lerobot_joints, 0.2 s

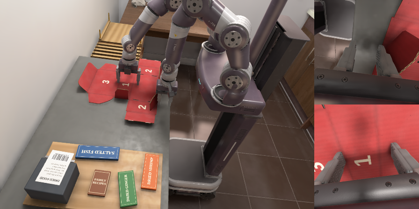R joints -19 50 14 83 0 34 -72, 490 -43 896, 0 -1 -100, -100 0 0, 94. L joints -21 22 30 124 -3 5 -67, 293 103 909, -2 1 -100, 100 -1 -2, 42. Torso joints 760. Base. Camera 376 850 1636, -5 -71 -71, -99 -5 11
{"right_j1.pos": -18.5, "right_j2.pos": 49.9, "right_j3.pos": 13.8, "right_j4.pos": 82.9, "right_j5.pos": -0.2, "right_j6.pos": 33.7, "right_j7.pos": -71.6, "right_grip.pos": 100, "left_j1.pos": -20.8, "left_j2.pos": 22.1, "left_j3.pos": 30.4, "left_j4.pos": 124.1, "left_j5.pos": -3.0, "left_j6.pos": 5.0, "left_j7.pos": -66.5, "left_grip.pos": 45, "t1.pos": 759.9, "forward.pos": 0.0, "left.pos": 0.0, "turn_left.pos": 0.0}

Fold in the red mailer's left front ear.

{"right_j1.pos": -19.0, "right_j2.pos": 51.2, "right_j3.pos": 14.4, "right_j4.pos": 82.6, "right_j5.pos": -0.5, "right_j6.pos": 32.5, "right_j7.pos": -70.3, "right_grip.pos": 100, "left_j1.pos": -22.1, "left_j2.pos": 22.5, "left_j3.pos": 29.6, "left_j4.pos": 122.7, "left_j5.pos": 0.3, "left_j6.pos": 5.9, "left_j7.pos": -70.4, "left_grip.pos": 33, "t1.pos": 759.1, "forward.pos": 0.1, "left.pos": -0.3, "turn_left.pos": 0.0}
